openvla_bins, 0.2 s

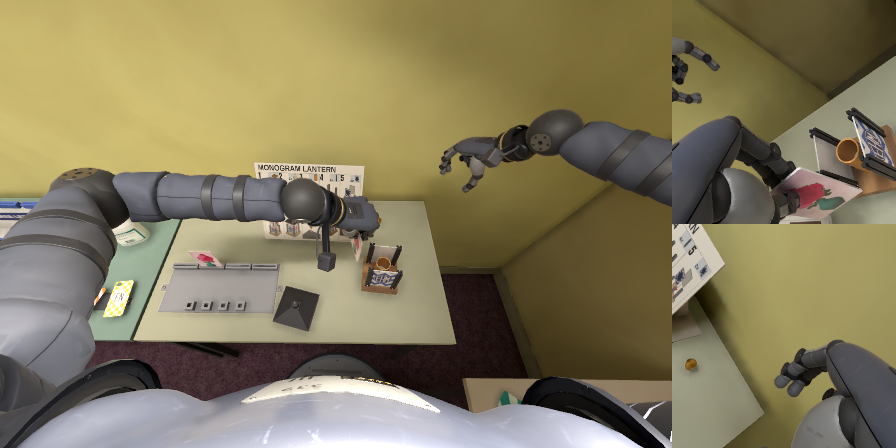R 299 -115 632, 0 55 84, -47 -74 49, 55, tips 15 12 124, 24 82 126, 7 82 125, -10 40 66, -21 39 59. L 52 26 598, 0 36 93, -98 20 -7, 0, tips 15 -41 124, 24 -53 125, 6 -53 125, -10 -42 56, -22 -42 51. Base. Camera 756, 0 -55 -84

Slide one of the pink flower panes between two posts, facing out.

128 128 128 128 128 128 146 128 128 128 128 128 128 128 128 128 128 128 128 128 128 128 149 130 128 128 143 149 0 128 128 128 128 128 128 128 128 128 128 128 128 128 128 128 128 128 128
